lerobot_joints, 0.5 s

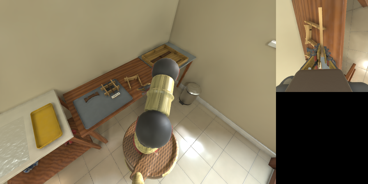R joints 72 -8 79 90 107 38 -62, 339 -416 108, 70 -23 -68, -64 24 -73, 9. Torso joints 234. Base. Camera 12 129 965, 32 -47 -82, -83 -56 0
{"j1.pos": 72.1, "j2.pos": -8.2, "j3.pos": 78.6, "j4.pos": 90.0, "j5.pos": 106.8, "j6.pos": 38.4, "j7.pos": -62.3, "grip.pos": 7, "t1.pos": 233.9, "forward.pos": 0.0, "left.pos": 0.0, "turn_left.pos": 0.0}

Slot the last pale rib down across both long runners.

{"j1.pos": 57.4, "j2.pos": 9.5, "j3.pos": 42.3, "j4.pos": 103.4, "j5.pos": 79.4, "j6.pos": 16.9, "j7.pos": -18.8, "grip.pos": 0, "t1.pos": 233.7, "forward.pos": -0.2, "left.pos": 0.0, "turn_left.pos": 0.0}
